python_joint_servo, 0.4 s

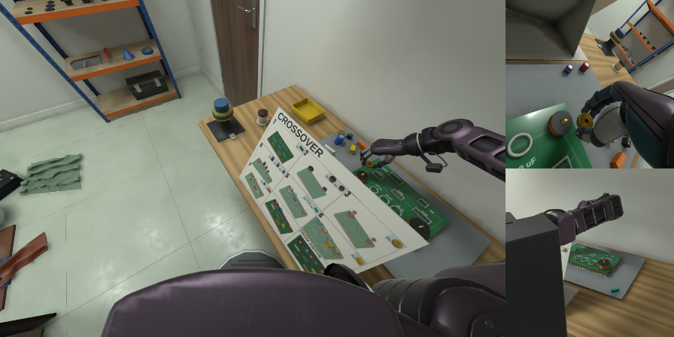R joints 88 78 -110 78 134 -56 -80, 443 -402 94, 0 0 -100, 50 86 0, 19, tips 13 22 104, 20 53 105, 5 54 105, -9 36 47, -18 35 43. Torso joints 666. Base. Camera 120 -4 574, 54 0 -84, 0 -100 0
arm.servo_j([1.537, 1.359, -1.911, 1.358, 2.336, -0.973, -1.391])
arm.gripper.move(0.019)
arm.move_thumb(0.013, 0.022, 0.104)
arm.move_index(0.020, 0.053, 0.105)
arm.move_middle(0.005, 0.054, 0.105)
arm.move_ring(-0.009, 0.036, 0.047)
arm.move_little(-0.018, 0.035, 0.043)
torso.move(0.666)
base.move(0.000, 0.000, 0.000)

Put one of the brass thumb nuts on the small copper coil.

arm.servo_j([1.537, 1.270, -1.955, 1.241, 2.392, -1.226, -1.780])
arm.gripper.move(0.004)
arm.move_thumb(0.014, 0.039, 0.099)
arm.move_index(0.019, 0.045, 0.103)
arm.move_middle(0.005, 0.046, 0.102)
arm.move_ring(-0.009, 0.035, 0.047)
